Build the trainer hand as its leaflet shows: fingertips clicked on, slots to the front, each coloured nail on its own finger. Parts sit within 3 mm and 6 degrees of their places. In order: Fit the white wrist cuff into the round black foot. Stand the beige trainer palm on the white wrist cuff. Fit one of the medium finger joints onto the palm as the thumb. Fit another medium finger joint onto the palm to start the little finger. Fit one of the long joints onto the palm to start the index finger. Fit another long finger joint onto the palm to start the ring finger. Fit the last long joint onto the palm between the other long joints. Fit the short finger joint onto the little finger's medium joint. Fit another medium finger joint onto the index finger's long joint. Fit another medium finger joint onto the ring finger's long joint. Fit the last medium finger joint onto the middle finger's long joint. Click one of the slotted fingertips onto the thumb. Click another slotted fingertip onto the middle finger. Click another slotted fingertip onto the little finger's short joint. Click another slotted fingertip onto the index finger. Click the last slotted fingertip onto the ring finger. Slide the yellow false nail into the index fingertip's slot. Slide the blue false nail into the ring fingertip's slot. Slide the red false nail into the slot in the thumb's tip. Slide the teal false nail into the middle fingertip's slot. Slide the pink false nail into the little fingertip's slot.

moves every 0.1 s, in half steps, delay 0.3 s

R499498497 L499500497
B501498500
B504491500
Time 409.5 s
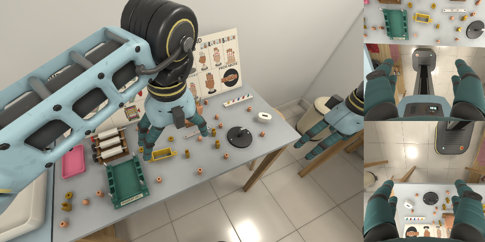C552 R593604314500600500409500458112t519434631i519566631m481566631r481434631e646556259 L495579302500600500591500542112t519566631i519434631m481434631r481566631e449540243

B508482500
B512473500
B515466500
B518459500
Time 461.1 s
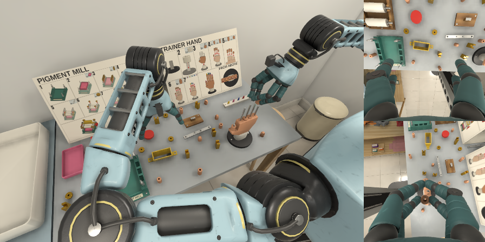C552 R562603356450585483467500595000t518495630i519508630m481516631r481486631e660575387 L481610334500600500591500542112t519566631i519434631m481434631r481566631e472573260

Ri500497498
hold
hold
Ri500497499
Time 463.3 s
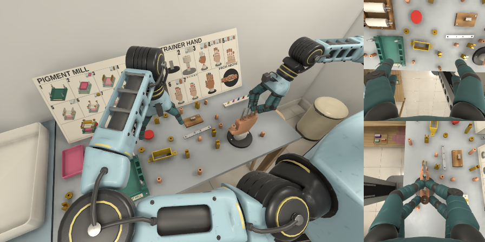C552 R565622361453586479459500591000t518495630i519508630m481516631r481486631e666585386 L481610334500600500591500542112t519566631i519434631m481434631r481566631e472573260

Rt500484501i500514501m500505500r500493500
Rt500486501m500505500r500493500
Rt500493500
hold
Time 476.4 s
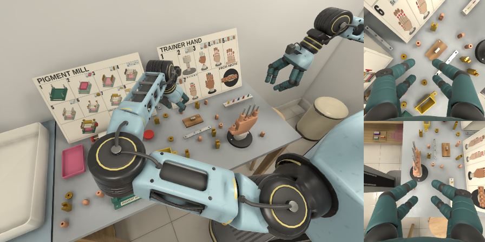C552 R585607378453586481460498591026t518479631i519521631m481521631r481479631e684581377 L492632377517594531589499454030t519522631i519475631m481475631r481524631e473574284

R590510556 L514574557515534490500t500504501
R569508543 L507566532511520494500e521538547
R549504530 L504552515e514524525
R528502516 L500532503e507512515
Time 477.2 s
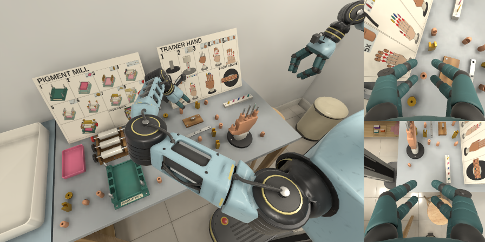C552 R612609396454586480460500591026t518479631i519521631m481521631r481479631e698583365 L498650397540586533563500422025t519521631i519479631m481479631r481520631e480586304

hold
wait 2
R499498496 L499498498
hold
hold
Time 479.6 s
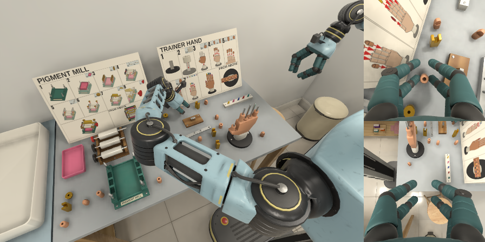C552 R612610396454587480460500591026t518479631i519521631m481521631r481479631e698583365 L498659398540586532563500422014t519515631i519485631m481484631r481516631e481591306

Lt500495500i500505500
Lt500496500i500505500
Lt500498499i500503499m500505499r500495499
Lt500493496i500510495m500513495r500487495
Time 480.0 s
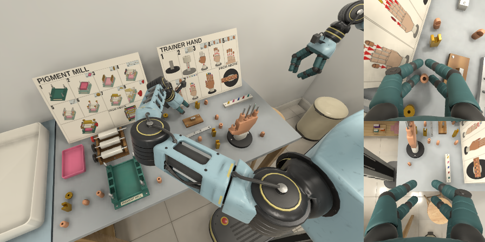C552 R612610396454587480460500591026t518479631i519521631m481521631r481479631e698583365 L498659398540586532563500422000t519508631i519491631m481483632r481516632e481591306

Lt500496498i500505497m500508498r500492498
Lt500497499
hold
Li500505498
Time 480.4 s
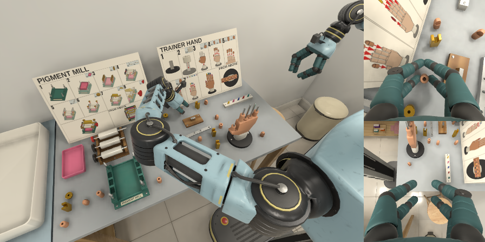C552 R612610396454587480460500591026t518479631i519521631m481521631r481479631e698583365 L498659398540586532563500422000t519506631i519493631m481485631r481515631e481591306

hold
Lt500498499i500504499
hold
L500490497i500504498
L500474497
L500460497
L500456497
L500464497
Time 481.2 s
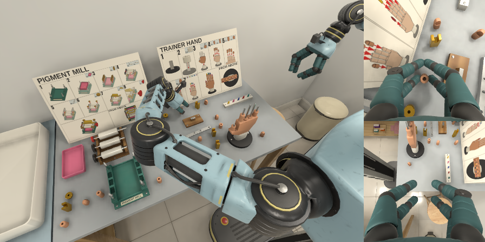C552 R612610396454587480460500591026t518479631i519521631m481521631r481479631e698583365 L498659398540586532563500422000t519506631i519493631m481485632r481515632e481591306

L502478499
hold
hold
hold
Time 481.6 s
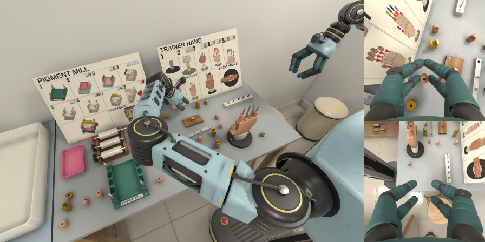C552 R612610396454587480460500591026t518479631i519521631m481521631r481479631e698583365 L498653398540586533563500422000t519506631i519493631m481485632r481515632e480588305

L500498497
L502496496
L513488490
L529476482500502500500
L552456469500506500500t500498499
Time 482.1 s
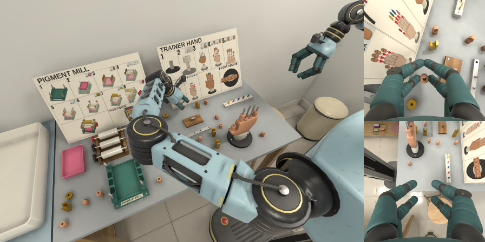C552 R612610396454587480460500591026t518479631i519521631m481521631r481479631e698583365 L498651398540586532563500422000t519506631i519493631m481485632r481515632e480587305

L574440458500510500500
L589428448500510500500
L598422443500512500500e488456469
L601418441499512498500e493452475
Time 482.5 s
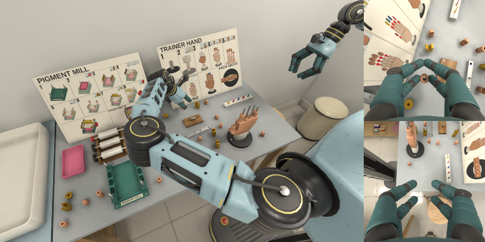C552 R612610396454587480460500591026t518479631i519521631m481521631r481479631e698583365 L500649397540586532563500422000t519506631i519493631m481485632r481515632e479585303

L603418440499512498500e496458478
L603416440499512498500e499458483
L603416440499512498500
L604418441499514498500i500503499
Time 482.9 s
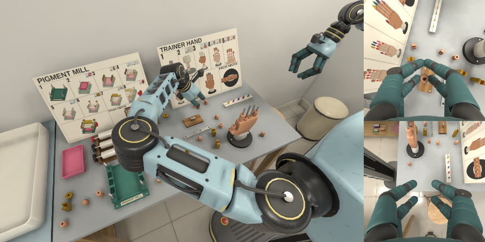C552 R612610396454587480460500591026t518479631i519521631m481521631r481479631e698583365 L516636388542586530558501418000t519506631i519493631m481485632r481515632e476579297

L604418441499514498500
L604418441499512498500
L603418440499512498500i500503498
L603418440499512498500t500499499
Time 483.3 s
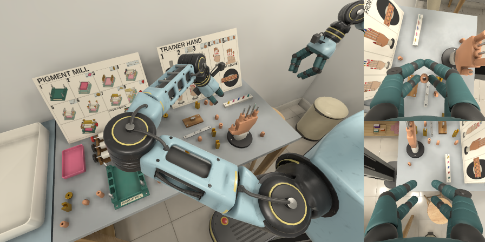C552 R612610396454587480460500591026t518479631i519521631m481521631r481479631e698583365 L533623379544586528553501415000t519506631i519493631m481485632r481515632e476572294

L601420441499512498500e524452517
L595436446499512498500e526456520
L584454452499510498500t500498499e523464520
L563482463499508498500e516480518
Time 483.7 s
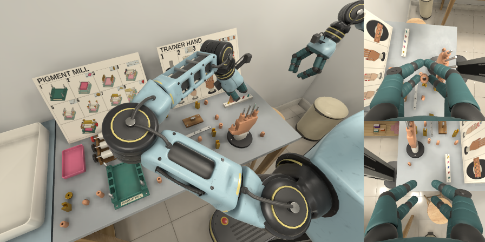C552 R612610396454587480460500591026t518479631i519521631m481521631r481479631e698583365 L549610370545586525547501412000t519506631i519493630m481485632r481515632e478566295

L539504475499506498500e510492513
L519512485
hold
hold
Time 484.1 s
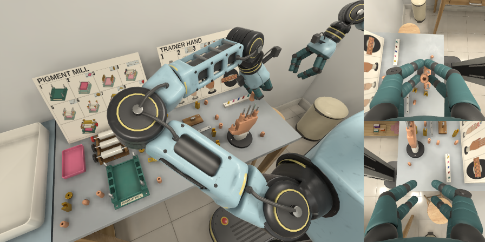C552 R613610396454587480460500591026t518479631i519521631m481521631r481479631e698583365 L564602362547586522542500409000t519506630i519493630m481485632r481515632e482559298

hold
hold
hold
L499504498500502500500
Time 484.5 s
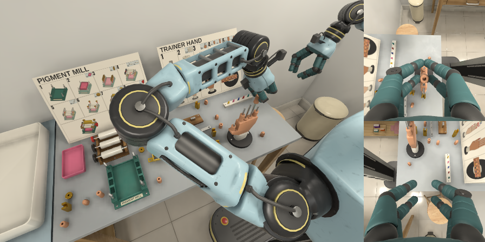C552 R612610396454587480460500591026t518479631i519521631m481521631r481479631e698583365 L566603361548585521541499409000t519506630i519493630m481485632r481515632e482559299

L500510500i500504499
L500514500
L499514498
L500510497
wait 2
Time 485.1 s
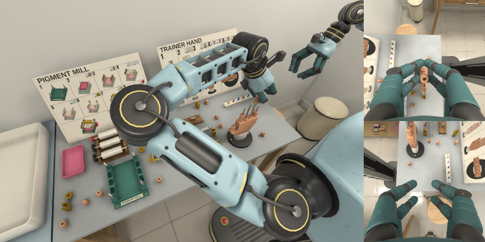C552 R612610396454587480460500591026t518479631i519521631m481521631r481479631e698583365 L566605361548586520540499408000t519506630i519493630m481485632r481515632e482560299

hold
L499516498
L498532497
L498550497
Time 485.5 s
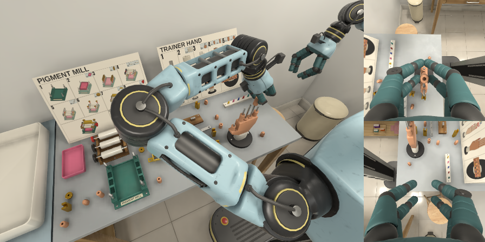C552 R613610396454587480460500591026t518479631i519521631m481521631r481479631e698583365 L566606361548586520540499408000t519506630i519493630m481485632r481515632e482560299

L498558497
L500562497
L500560497
L500548497
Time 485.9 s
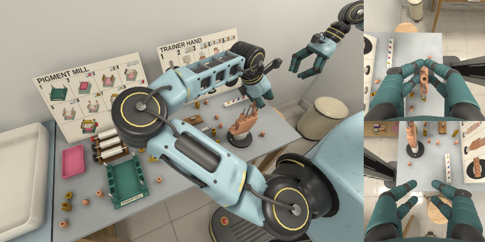C552 R613610396454587480460500591026t518479631i519521631m481521631r481479631e698583365 L566610361548586520540499408000t519506630i519493630m481485632r481515632e482562300

L499534496i500503499
L499520496t500503500i500499499m500503498r500496498
Lt500511501i500491500m500498499r500502499
Lt500515501i500485501m500494500r500506500
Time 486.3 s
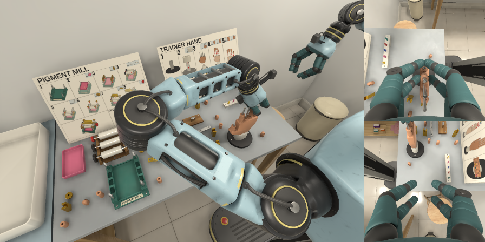C552 R612610396454587480460500591026t518479631i519521631m481521631r481479631e698583365 L566621361548585520540499408000t519506630i519493630m481485632r481515632e481565301

Lm500494500r500506500
hold
Li500497500m500498500
hold
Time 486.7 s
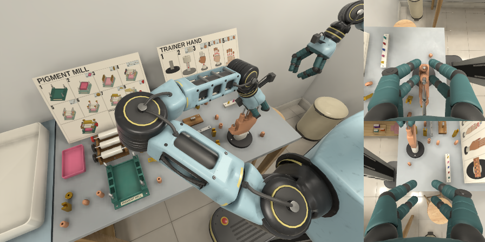C552 R612610396454587480460500591026t518479631i519521631m481521631r481479631e698583365 L566623361548586520540499408013t519515631i519486631m481483631r481517631e481566301

L499496498
L500480497t500499500e503488498
L499458498e502482493
L496424495500498500500e505470486
L485402491498492504500e503462478
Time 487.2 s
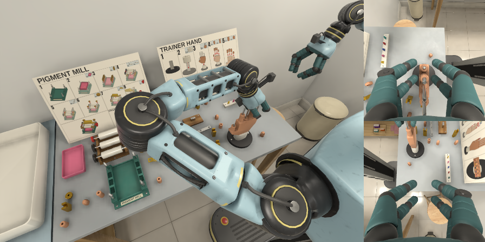C552 R613610396454587480460500591026t518479631i519521631m481521631r481479631e698583365 L566622361548586520540499408027t519522631i519478631m481479631r481521631e481566301

L460416478494478512500e496458460
L432450465488462520500t500499500i500501500m500501500r500498500e491462443
L410486454484448525500t500495499i500507498m500507498r500493498
L398508448480442526500t500499500i500501500m500501500r500499500
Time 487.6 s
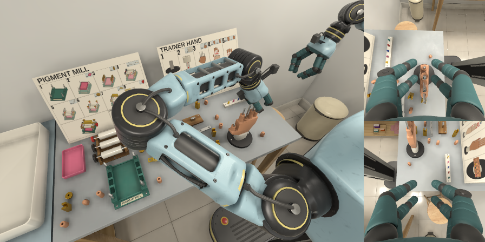C552 R612610396454587480460500591026t518479631i519521631m481521631r481479631e698583365 L565613361547586521541499409026t519521631i519478631m481479631r481521631e481562299

L394520449479438524500i500501500r500499500
L391526448476438524500m500498501r500502501
L388528448476436521500r500501500e486506443
L388528448475436520500
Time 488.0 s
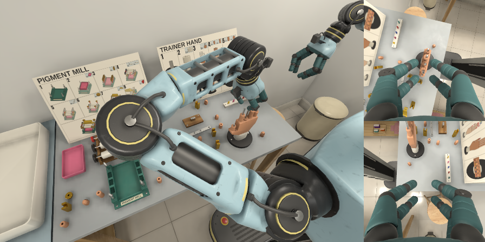C552 R613610396454587480460500591026t518479631i519521631m481521631r481479631e698583365 L553607355531592524562499422020t519518631i519482630m481482630r481518631e479557289

L387530446475434517500
L386532445474434513500
L383532445477434510500
L382532443479432506500
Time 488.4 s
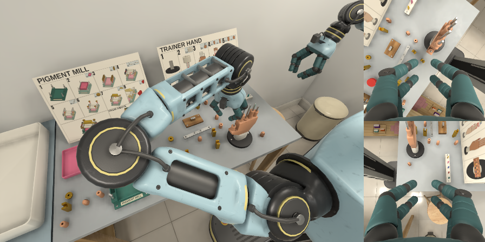C552 R612610396454587480460500591026t518479631i519521631m481521631r481479631e698583365 L535612347513597519585499448022t519519631i519481631m481480631r481519631e476559279

L379532443481432505500
L379534443485430504500
L378534441490430503500
L378534441492430503500
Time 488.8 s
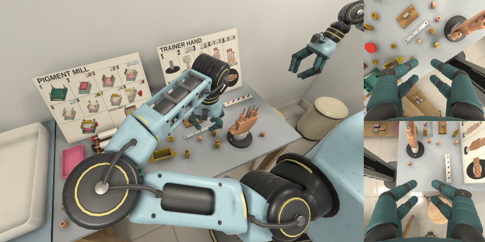C552 R612610396454587480460500591026t518479631i519521631m481521631r481479631e698583365 L516617338503599510598499482022t519519631i519481631m481480631r481519631e473566268

L376534439497430502500
L376534439500430503500
L378536438504430505500
L379534440506430508500
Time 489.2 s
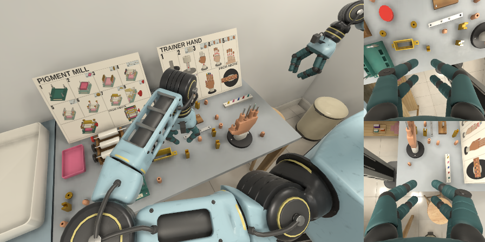C552 R612610396454587480460500591026t518479631i519521631m481521631r481479631e698583365 L498621331501600505599499515022t519519631i519481631m481480631r481519631e473577255

L380534441509430511500e532560440
L382532440511430514500
L383532442512432519500
L384532443512432521500
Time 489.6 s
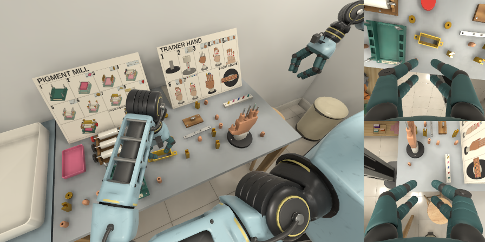C552 R612610396454587480460500591026t518479631i519521631m481521631r481479631e698583365 L476627321498600506583498556022t519519631i519481631m481480631r481519631e476588242

L387532444511434524500
L387532444511434527500e525526473
L390532444509436531500e521524478
L392532447507436532500e513514487
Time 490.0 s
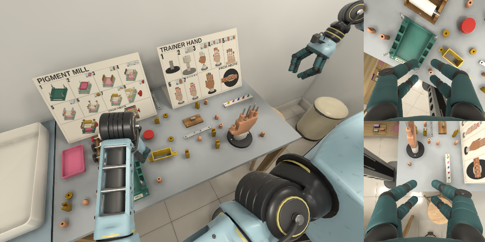C552 R612610396454587480460500591026t518479631i519521631m481521631r481479631e698583365 L457632312487599510556499583022t519519631i519481631m481480631r481519631e482596234

L394534449504438535500e507506492
L398538451503440536500e500500500
L409548455502446534500e495496507
L425556462501456530500e492486506
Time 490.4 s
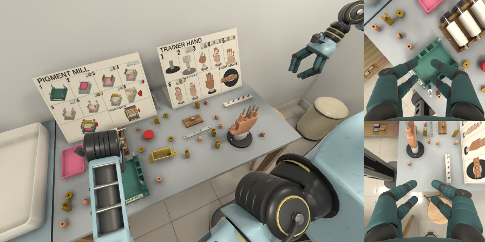C552 R612610396454587480460500591026t518479631i519521631m481521631r481479631e698583365 L438637303470595508524500597022t519519631i519481631m481480631r481519631e485599230

L449556474499470521500e489478509
L472548484e489476509
L489530493
hold
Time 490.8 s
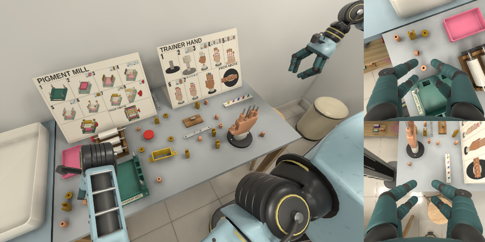C552 R612610396454587480460500591026t518479631i519521631m481521631r481479631e698583365 L423644296454589497493500600022t519519631i519481631m481480631r481519631e485599231

L500504497
hold
hold
L504510502
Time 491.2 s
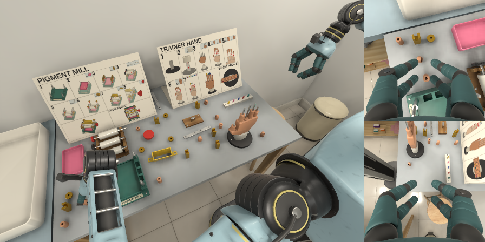C552 R612610396454587480460500591026t518479631i519521631m481521631r481479631e698583365 L419651295450586493486500599022t519519631i519481631m481480631r481519631e483596232

L505522506501498502500
L506532508e489480511
L505536506e489478511
L505534503500500500500e490480510
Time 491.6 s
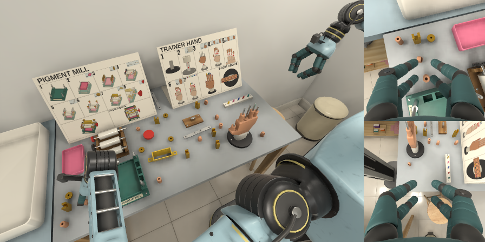C552 R612610396454587480460500591026t518479631i519521631m481521631r481479631e698583365 L419652295449586493486500599022t519519631i519481631m481480631r481519631e483596232

L503528500e493488508
L503516500e495492507
L502508499e495492507
Le497496505
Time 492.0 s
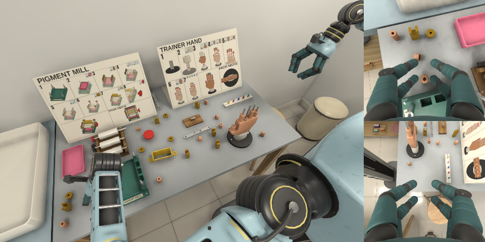C552 R612610396454587480460500591026t518479631i519521631m481521631r481479631e698583365 L419657296449586492485500599022t519519631i519481631m481480631r481519631e482593233

Lt500495500i500504500m500506500r500495500
hold
Lt500495500i500505500m500506500
Lt500495500i500505500m500506500r500495500
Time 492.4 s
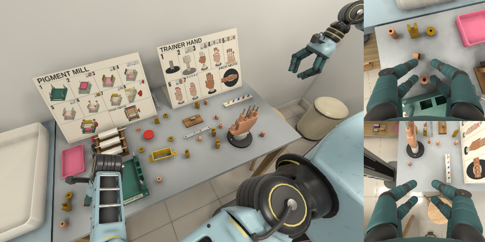C552 R612610396454587480460500591026t518479631i519521631m481521631r481479631e698583365 L419659296449586492485500599022t519519631i519481631m481480631r481519631e481591234

Lt500495500i500504500m500501499r500501500
Lt500495500i500505500m500500499r500500499
Lt500495500i500505500r500500499
Lt500495500
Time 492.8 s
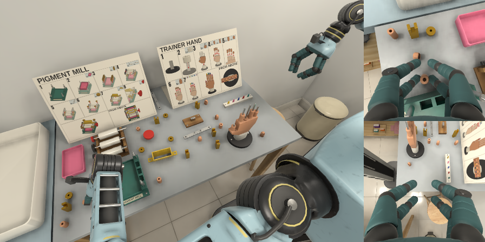C552 R612610396454587480460500591026t518479631i519521631m481521631r481479631e698583365 L419659296449586492485500599010t519512631i519487631m481485632r481516632e481591234

Lt500495500i500505500
Li500505500r500500501
Lt500497498i500505498m500506498r500495499
Lm500507498r500494498
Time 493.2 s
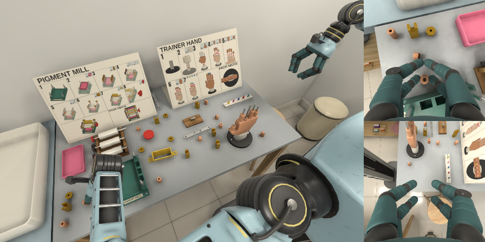C552 R612610396454587480460500591026t518479631i519521631m481521631r481479631e698583365 L419659296449586492485500599000t519506631i519491631m481484631r481517631e481592234

Lm500505498r500495498
hold
Li500503498
hold
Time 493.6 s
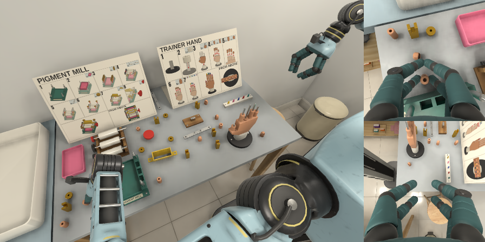C552 R612610396454587480460500591026t518479631i519521631m481521631r481479631e698583365 L419659296449586492485500599000t519506631i519493631m481486631r481516631e481592234

hold
hold
hold
L503498500
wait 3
L502482499
L502466499
L503456498
L503458498
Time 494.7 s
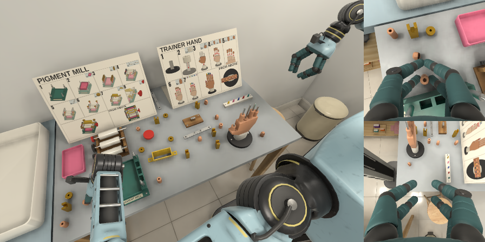C552 R612610396454587480460500591026t518479631i519521631m481521631r481479631e698583365 L420659296449586493485500599000t519505631i519492630m481486631r481516631e481591234

L502470499
hold
hold
L502496499
